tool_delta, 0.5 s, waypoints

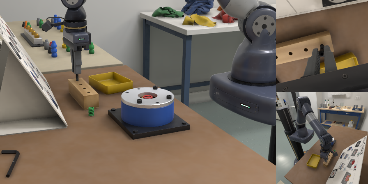R -188 387 1339, -1 100 0, -43 -1 90, 12. Base. Camera 1329, 0 33 95, 100 0 0

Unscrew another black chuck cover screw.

R500500500500500500515 B500500500
